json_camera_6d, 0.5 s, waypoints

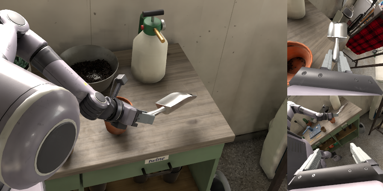R 47 230 675, -23 -4 97, 94 24 23, 94. L 9 65 1204, 68 19 71, 65 30 -70, 21. Camera 1783, 6 -73 -69
{"right": {"position": [0.047, 0.230, 0.675], "rotation": [0.244, -0.970, 0.021, 0.942, 0.242, 0.234], "gripper": 0.094}, "left": {"position": [0.009, 0.065, 1.204], "rotation": [0.344, -0.935, -0.082, 0.645, 0.299, -0.703], "gripper": 0.021}}

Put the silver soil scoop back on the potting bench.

{"right": {"position": [0.047, 0.230, 0.675], "rotation": [0.244, -0.970, 0.020, 0.941, 0.242, 0.235], "gripper": 0.094}, "left": {"position": [0.060, 0.115, 1.253], "rotation": [0.435, -0.879, -0.197, 0.768, 0.476, -0.428], "gripper": 0.000}}
